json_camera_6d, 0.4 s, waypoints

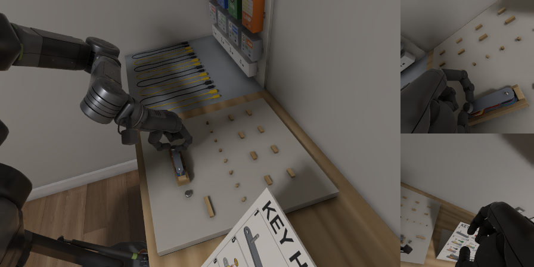R -179 -182 170, 12 71 70, 99 -9 -8, 11, tips 18 29 106, 17 65 108, 6 44 74, -10 40 66, -21 39 60. L -69 41 633, 12 70 70, -89 38 -24, 0, tips 8 -36 106, 28 -58 108, 7 -45 70, -10 -42 62, -22 -41 56. Base. Camera 533, -12 -70 -70
{"right": {"position": [-0.179, -0.182, 0.170], "rotation": [-0.006, -0.703, 0.711, 0.993, -0.086, -0.076], "gripper": 0.011, "thumb": [0.018, 0.029, 0.106], "index": [0.017, 0.065, 0.108], "middle": [0.006, 0.044, 0.074], "ring": [-0.010, 0.040, 0.066], "little": [-0.021, 0.039, 0.060]}, "left": {"position": [-0.069, 0.041, 0.633], "rotation": [0.435, 0.599, -0.672, -0.893, 0.383, -0.237], "gripper": 0.000, "thumb": [0.008, -0.036, 0.106], "index": [0.028, -0.058, 0.108], "middle": [0.007, -0.045, 0.070], "ring": [-0.010, -0.042, 0.062], "little": [-0.022, -0.041, 0.056]}, "base": [0.000, 0.000, 0.000]}

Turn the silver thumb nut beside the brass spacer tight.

{"right": {"position": [-0.178, -0.182, 0.170], "rotation": [-0.006, -0.704, 0.711, 0.993, -0.086, -0.076], "gripper": 0.011, "thumb": [0.018, 0.028, 0.106], "index": [0.017, 0.065, 0.108], "middle": [0.006, 0.044, 0.075], "ring": [-0.010, 0.041, 0.066], "little": [-0.020, 0.039, 0.060]}, "left": {"position": [-0.069, 0.041, 0.633], "rotation": [0.435, 0.599, -0.673, -0.893, 0.383, -0.237], "gripper": 0.008, "thumb": [0.019, -0.031, 0.106], "index": [0.019, -0.064, 0.108], "middle": [0.007, -0.045, 0.069], "ring": [-0.010, -0.042, 0.063], "little": [-0.021, -0.041, 0.055]}, "base": [0.000, 0.000, 0.000]}
